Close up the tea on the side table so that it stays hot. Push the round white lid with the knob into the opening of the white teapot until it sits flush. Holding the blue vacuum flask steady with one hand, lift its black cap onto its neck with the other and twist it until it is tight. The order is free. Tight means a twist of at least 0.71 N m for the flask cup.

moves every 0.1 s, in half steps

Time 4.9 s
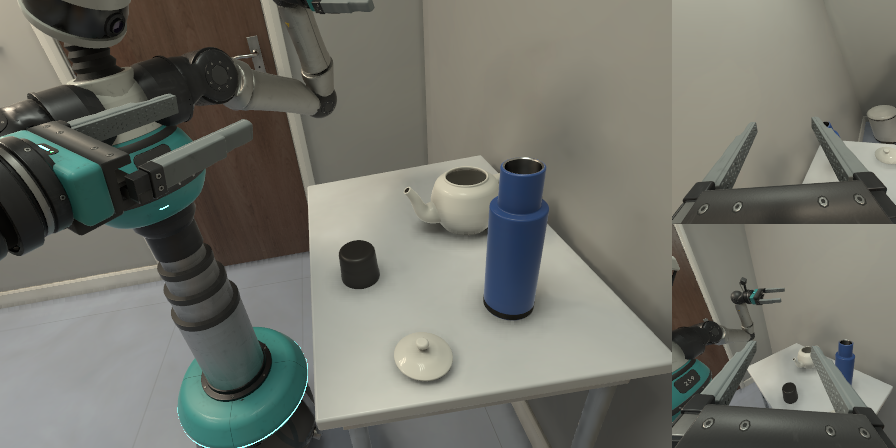C534 R470527339548508587584523451080e393562313 L520514426572508431435543437080e480571495

L500500500500500500460
L507512493502502503500
L518532480507504507500
L530556465510508510500
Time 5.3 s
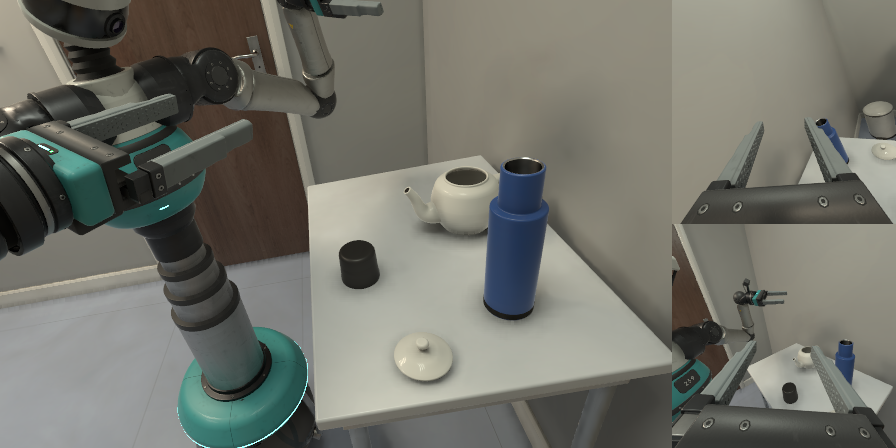C534 R470527339548508587584523451080e393562313 L523519423570512430433543440055e479571495

L534576450513512513500
L531586443516514516500
L523588438517514518500
L514590435517514518500
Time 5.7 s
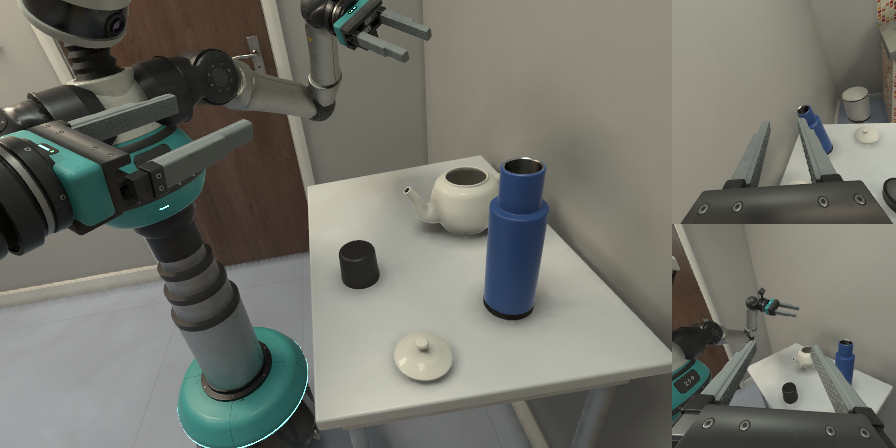C534 R470527339548508587584523451080e393562313 L529537410560529426422540452040e479573494

L507590432518514519500
L500588430518514519500
L495586428518516519500
L489586430518516519500
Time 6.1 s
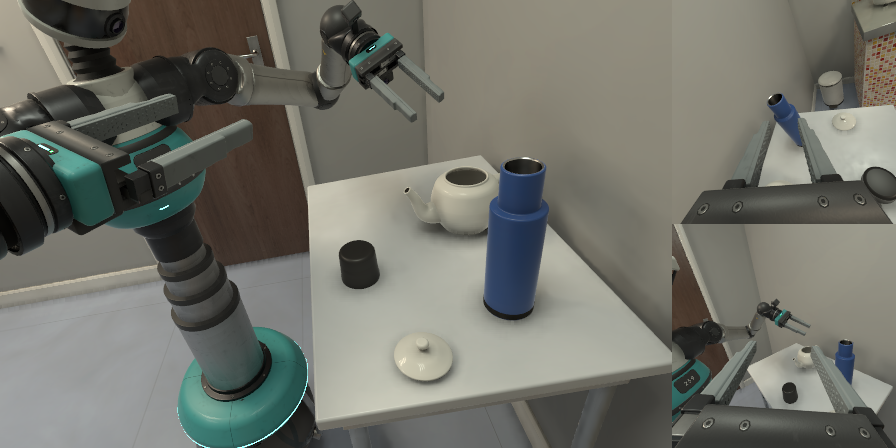C534 R470527339548508587584523451080e393562313 L529556395547547425412534467040e483566495

L484586431518514519500
L483584432517514518500e536510446
L480582429517514518500
L478584428517514518500
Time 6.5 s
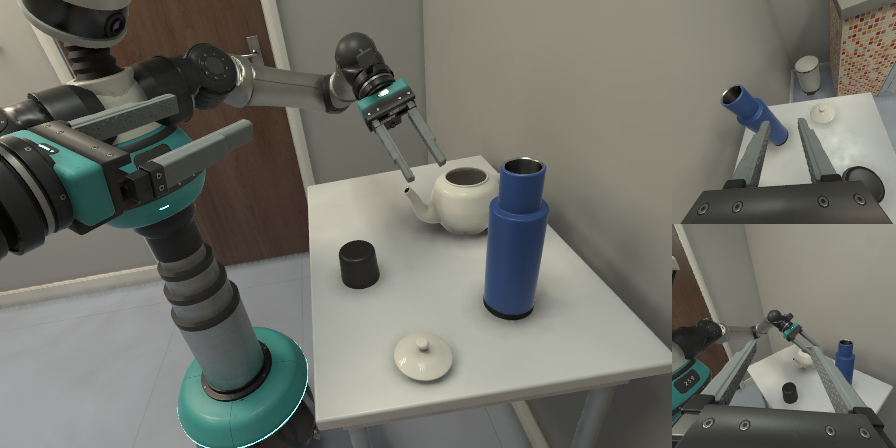C534 R471527339548508587584523451080e393562313 L525575380532562428405525480040e490567484

L476582429517514518500
L477582431517514518500
L479582430517514518500
L479584434517514518500
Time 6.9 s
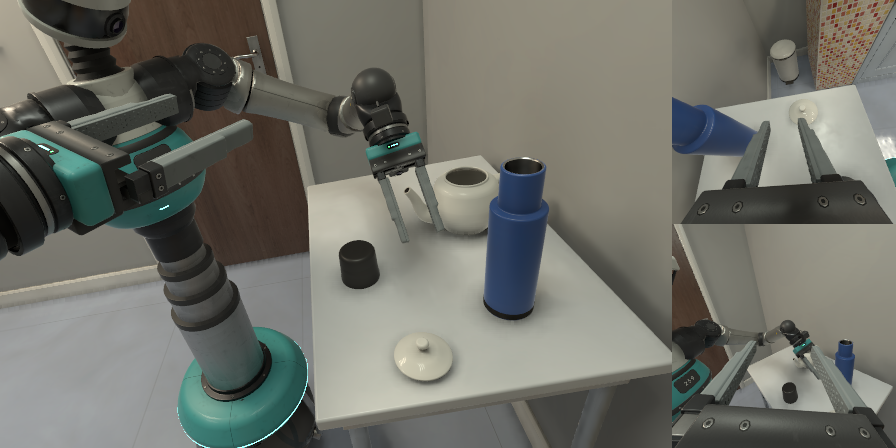C534 R471527339548508587584523451080e393562313 L520593365515574434401514493040e494575466

L482586437517514518500
L484584445516512516500
L487576453513510515500
L492560467510508510500
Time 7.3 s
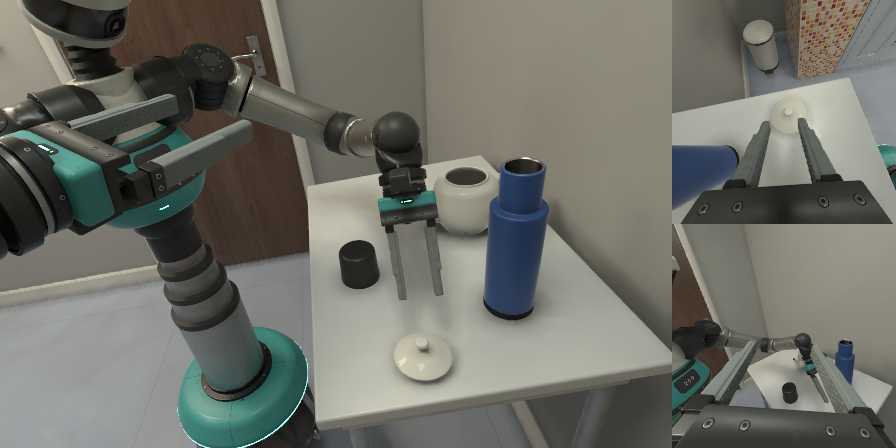C534 R470527339548508587584523451080e393562313 L516610354500582442400502503040e494579451

L495544479507506507500
L498524489
hold
L500502500500500500500
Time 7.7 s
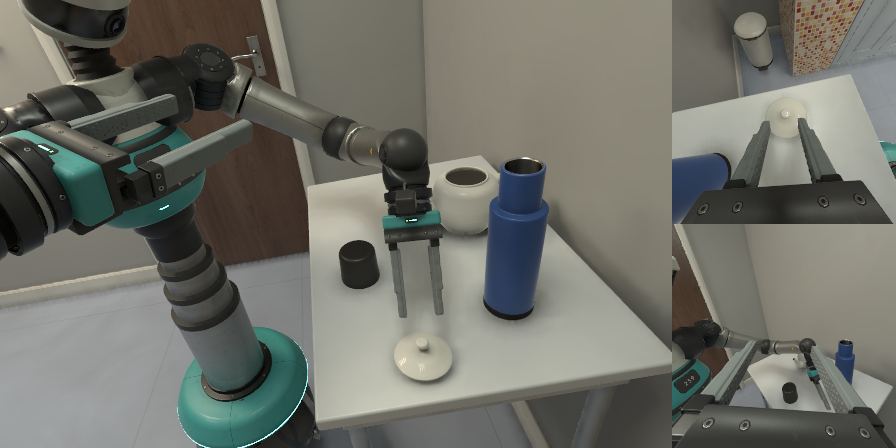C534 R470527339548508587584523451080e393562313 L516614352497583444400500505040e493580446

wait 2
L499502498
L498516489
L495530479
L496536476501500502500
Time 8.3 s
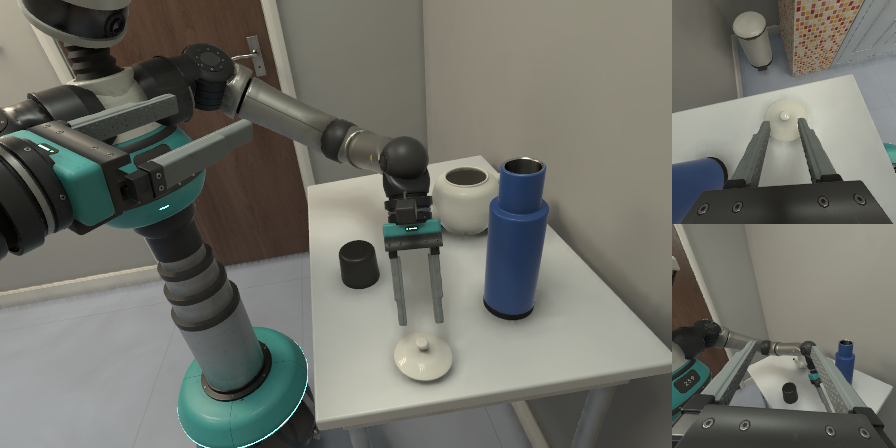C534 R470527339548508587584523451080e393562313 L516618350497583444400500505040e492581444

L498534475
L498530479
L499524484
L500514493
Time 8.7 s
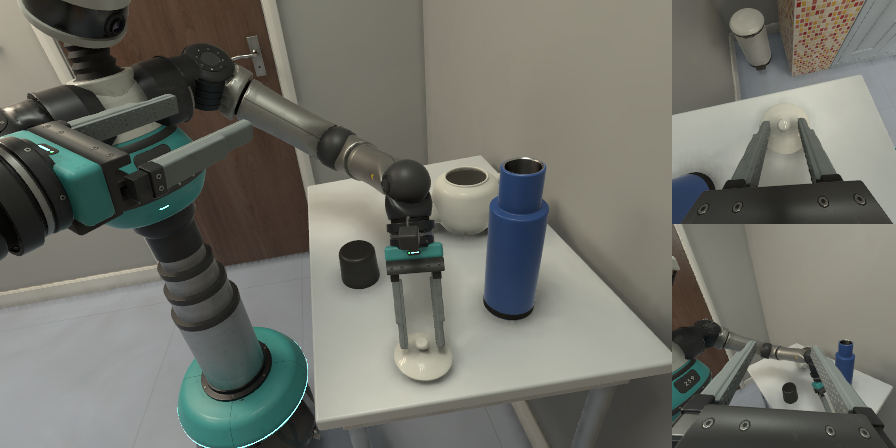C534 R470527339548508587584523451080e393562313 L515624345497583445400499505040e490582440

L501506497
hold
L500500500500500500460
hold
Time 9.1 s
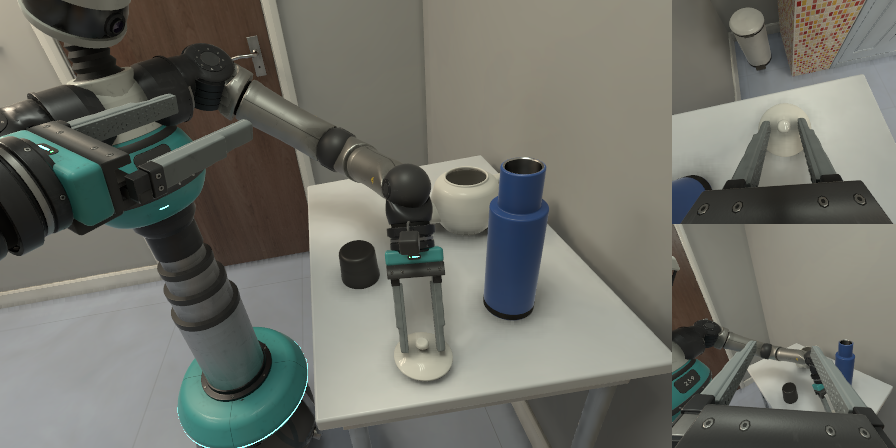C534 R470527339548508587584523451080e393562313 L515625345497583445400499505040e490583440

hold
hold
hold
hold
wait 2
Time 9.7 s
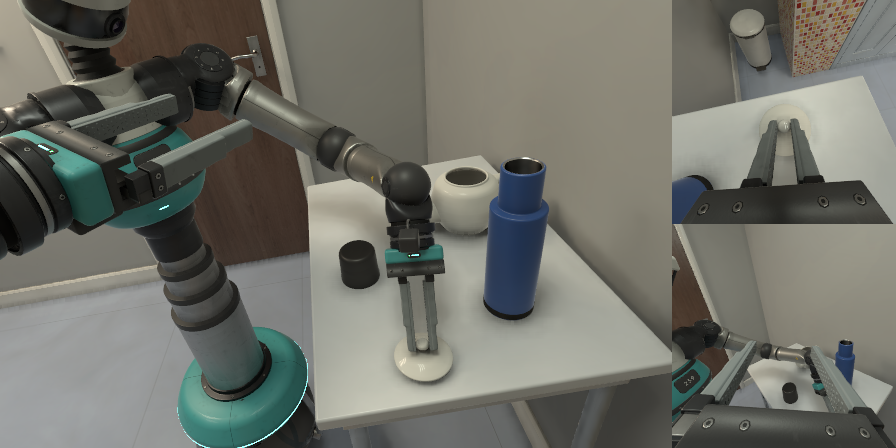C534 R470527339548508587584523451080e393562313 L515624344497583444400499505019e490583440

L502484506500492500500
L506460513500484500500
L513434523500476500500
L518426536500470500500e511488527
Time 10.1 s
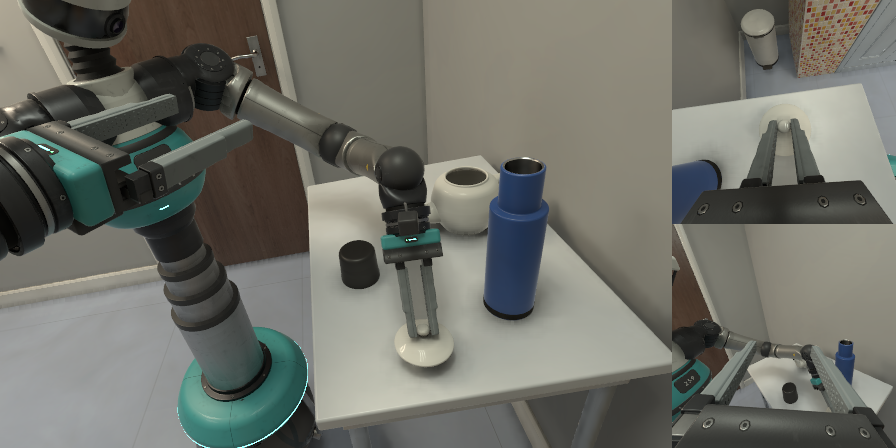C534 R470527339548508587584523451080e393562313 L517617347503583444400500494019e492581443

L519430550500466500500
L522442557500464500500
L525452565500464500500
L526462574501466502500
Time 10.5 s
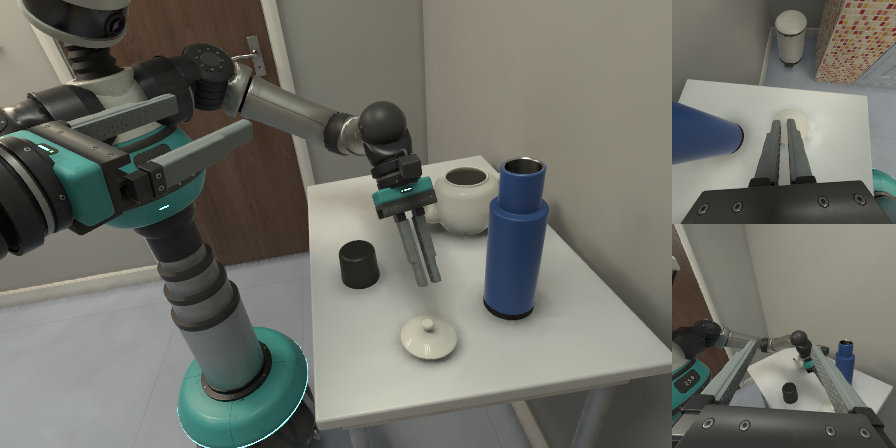C534 R470527339548508587584523451080e393562313 L521603359518583447405500468004e494579452

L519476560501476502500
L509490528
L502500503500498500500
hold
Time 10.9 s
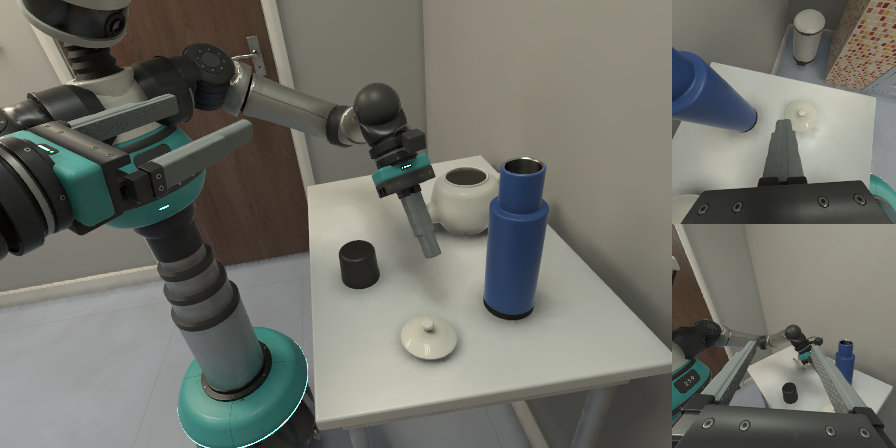C534 R470527339548508587584523451080e393562313 L524600367523583449409500458000e494577457

hold
hold
L497508495500508500540
L493520490500518500500
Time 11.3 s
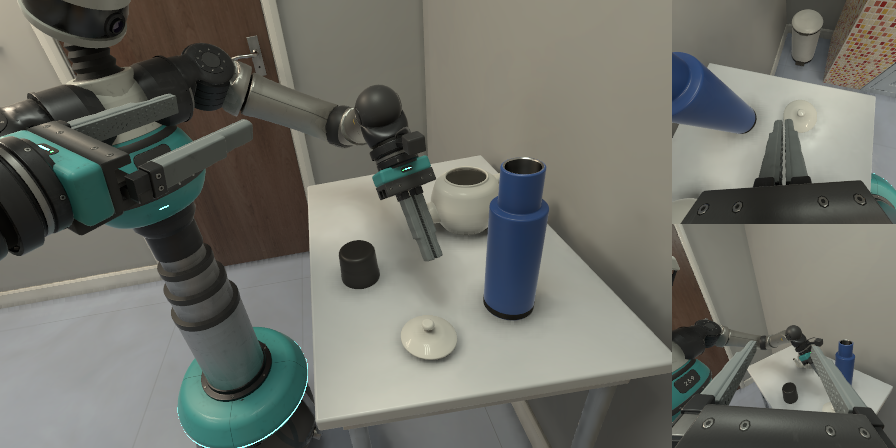C534 R470527339548508587584523451080e393562313 L524602366521583448408500462007e494578457

L490530485500526500500
L489536481500532500500
L489538481500536500500
L489538481500536500500
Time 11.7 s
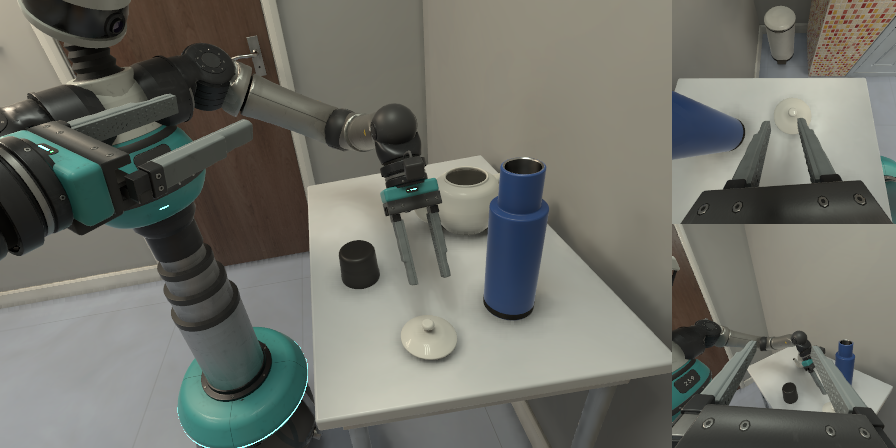C534 R470527339548508587584523451080e393562313 L521609362508583445401499485040e493579456

L489536483500532500500
L490530485500528500500
L492522488500520500500
L495514493500512500500
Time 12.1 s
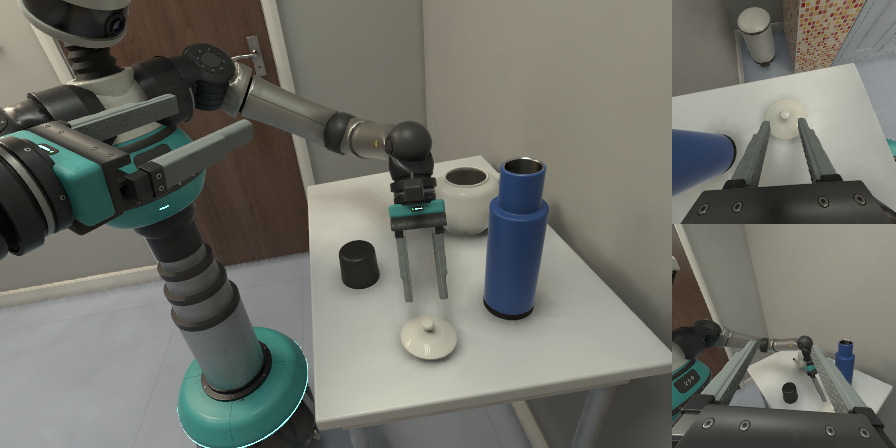C534 R471527339548508587584523451080e393562313 L519615359497583444400499503040e493580453

L499506498500506500500
hold
hold
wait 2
L499514491
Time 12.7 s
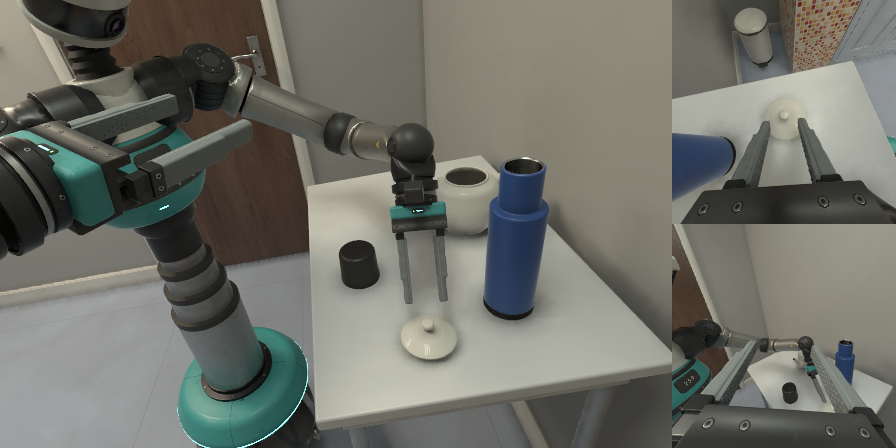C534 R470527339548508587584523451080e393562313 L519616359496583444400499505040e493580453

L498526479
L499532477
L500530478499500498500
L498528482
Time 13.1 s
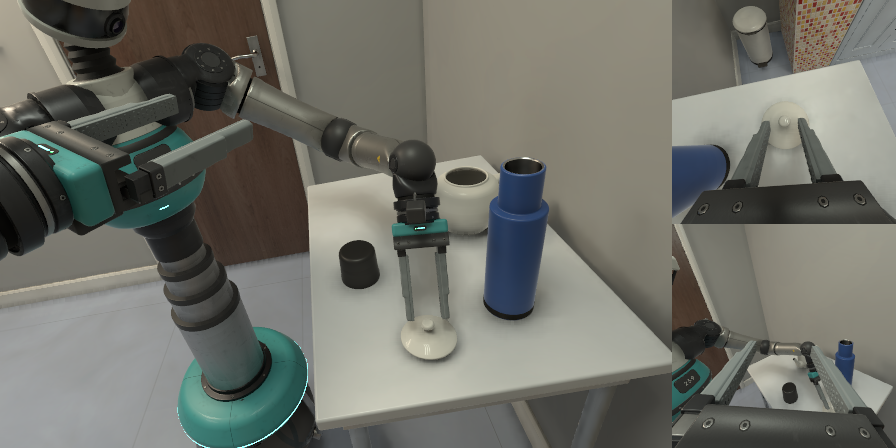C534 R471527339548508587584523451080e393562313 L519621356496583444400499505040e492582449

L498524487
L500512493
L501504497
hold
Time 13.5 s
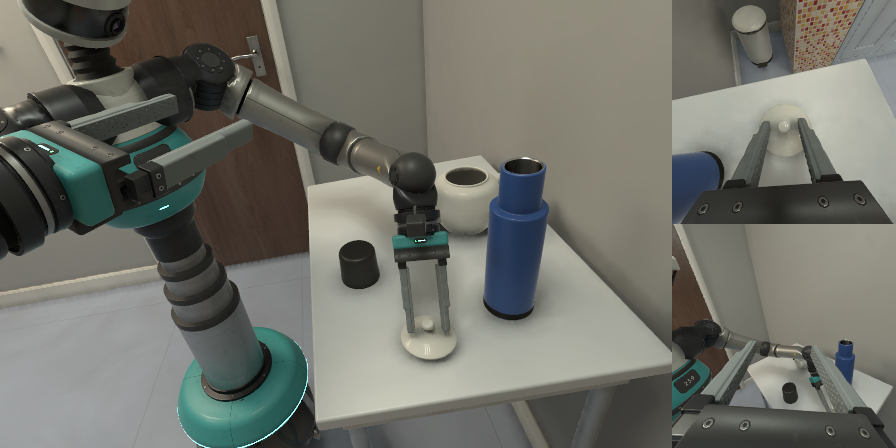C534 R470527339548508587584523451080e393562313 L519625353497583444400500505040e491583447

L500500500500500500460
hold
hold
hold
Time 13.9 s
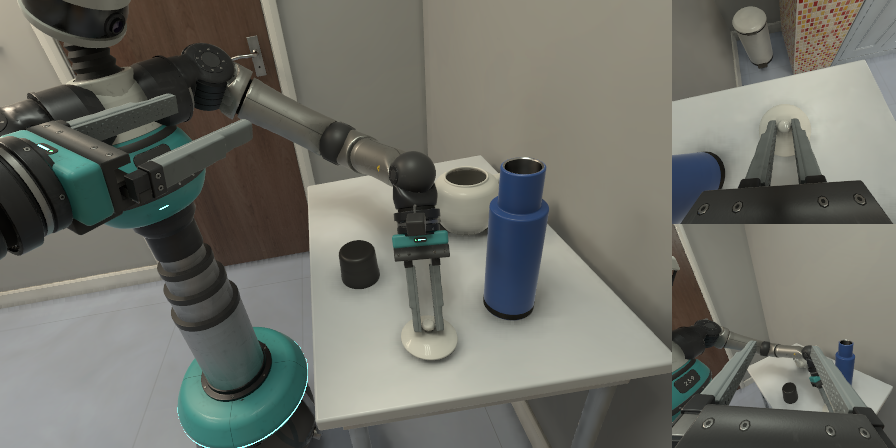C534 R470527339548508587584523451080e393562313 L519624353497583444400500505019e491583447

hold
hold
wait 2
L502484503502492499500
L504462509502484499500
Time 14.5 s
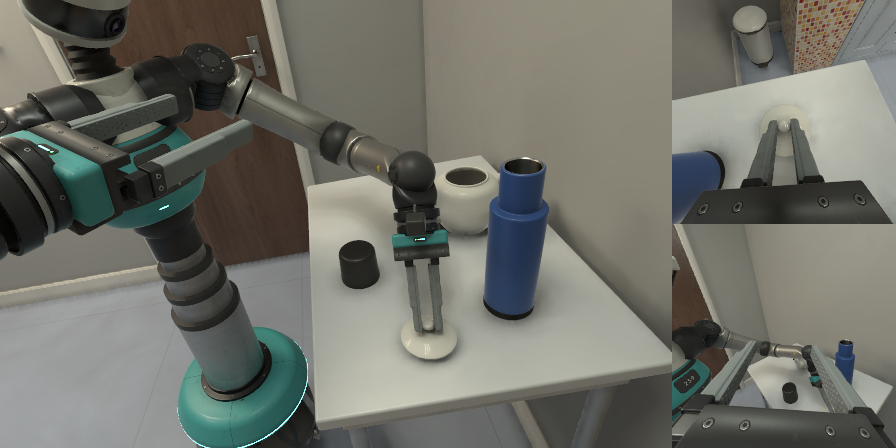C534 R471527339548508587584523451080e393562313 L519623353498583444400500503018e491582447

L510438518500476500500
L511428527498468501500
L515430536498466501500
L517438546500466500500
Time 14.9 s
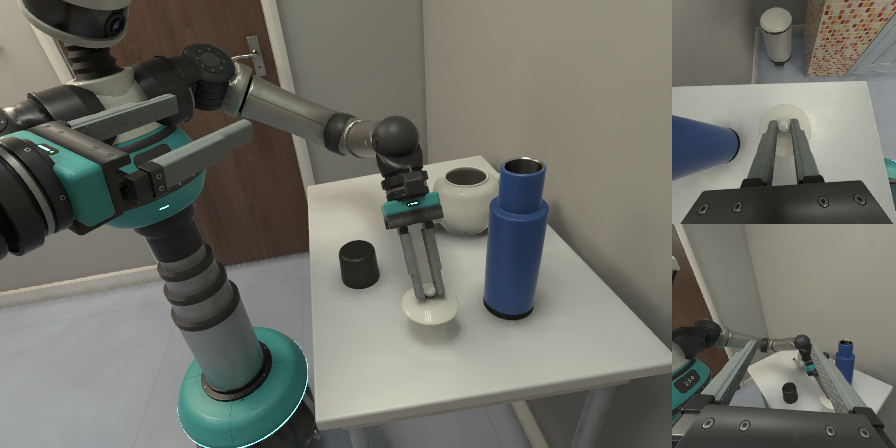C534 R470527339548508587584523451080e393562313 L521611358509583445401500485018e493579453

L520446554500466500500e504488534
L520454561501466502500
L523464569501464502500
L526470577500464500500
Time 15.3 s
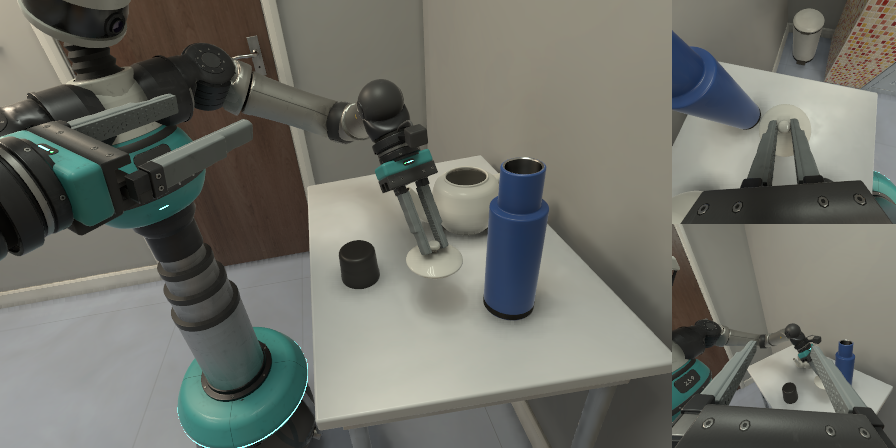C534 R470527339548508587584523451080e393562313 L526599372524583450410500456018e494576462

L526476584500466500500
L528478587500466500500
L528480587500466500500
L526480588500466500500
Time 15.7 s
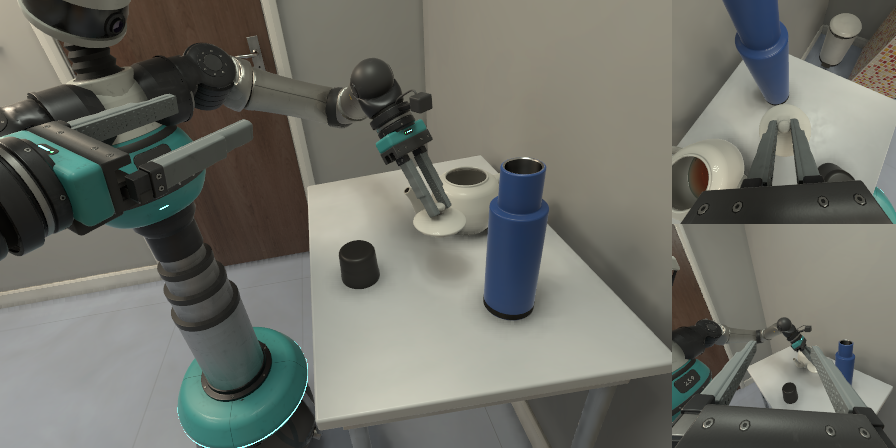C534 R470527339548508587584523451080e393562313 L532594390537583457424500435018e492571476

L526480588501466502500
L526480588501466502500
L525482580500470500500
L518484565500474500500e485472539
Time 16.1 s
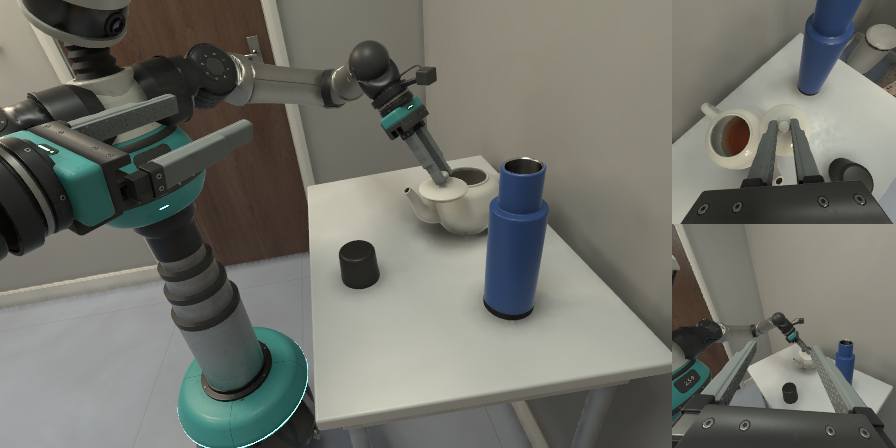C534 R470527339548508587584523451080e393562313 L538590409545583467442499418018e489563488

L513488547500480500500
L510494532500488500500
L507496517500494500500
L502498506
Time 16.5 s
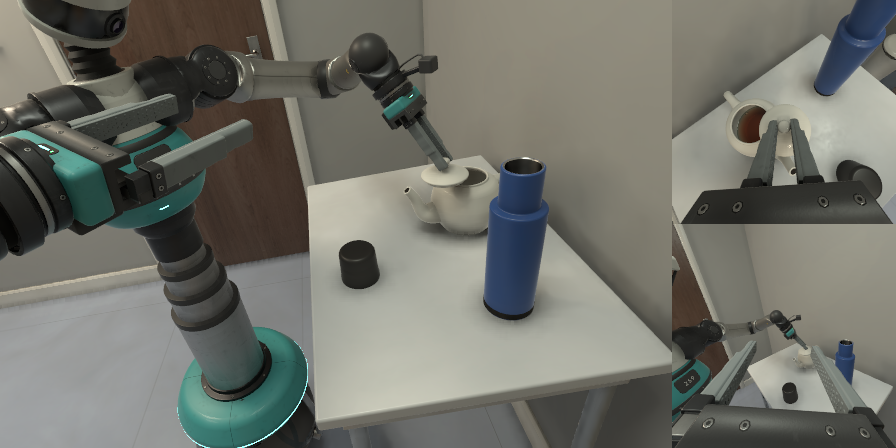C534 R470527339548508587584523451080e393562313 L540588417548583472451499413018e487560493

hold
hold
hold
L517502515
L535506534
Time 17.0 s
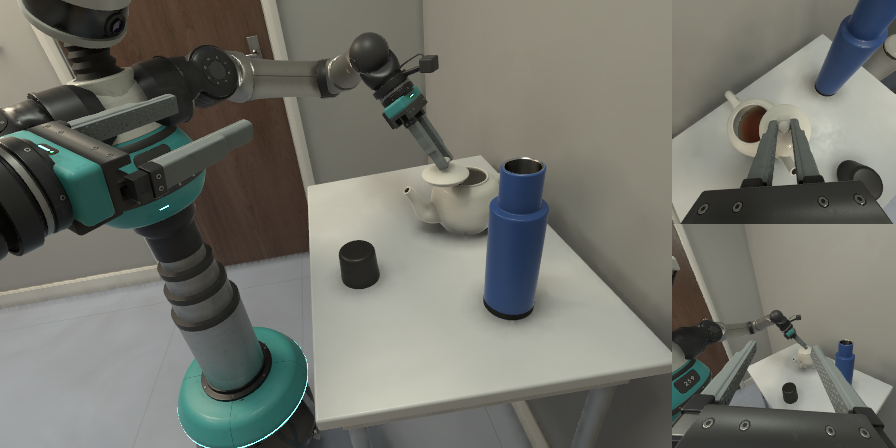C534 R470527339548508587584523451080e393562313 L540588417549583472451499413018e487559494

L546508543
L548508545
L541512540502500499500
L530518530
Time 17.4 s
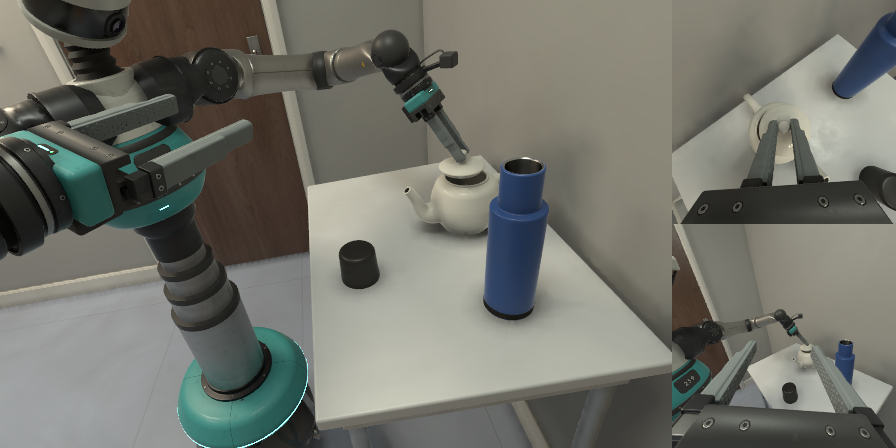C534 R470527339548508587584523451080e393562313 L551591427548583472451499413018e484556498

L518522516
L506526505
L500526500
L498522501
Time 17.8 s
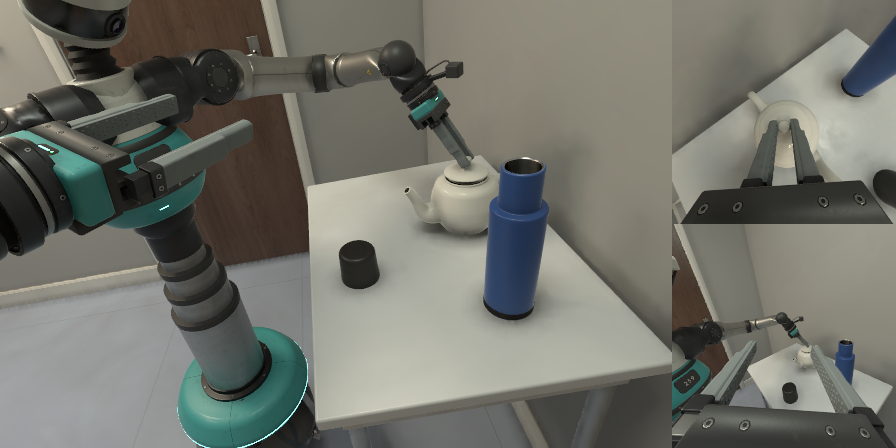C534 R470527339548508587584523451080e393562313 L553596429549583473451500413018e483558498

L500520500
L500516500
L499518498
hold
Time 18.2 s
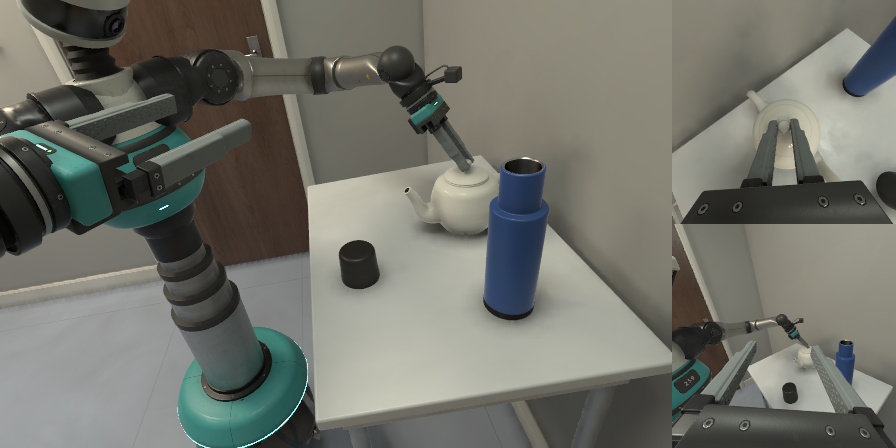C534 R470527340548508587584523451080e393562313 L553597429550582472451500413018e483559498

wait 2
L497510499
L499502498501502504518
L499500498
hold
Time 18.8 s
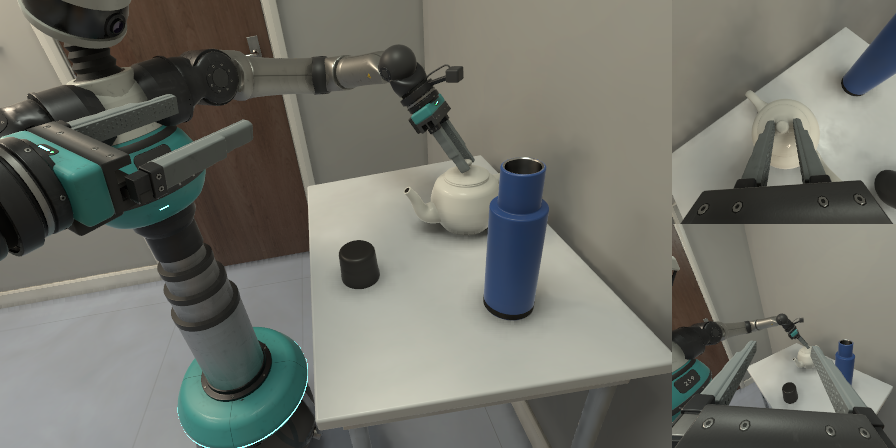C534 R470527339548508587584523451080e393563313 L553597429548583472451499413031e483558498

L499500503
hold
hold
hold
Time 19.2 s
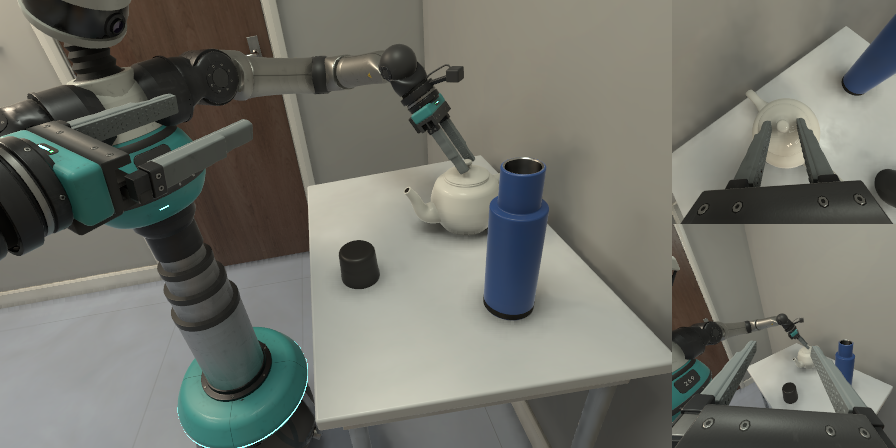C534 R470527339548508587584523451080e393562313 L553597429548583472451499413036e483558498

L489478502
L479456505500498500540
L464452500501490504540
L454464490498482508540
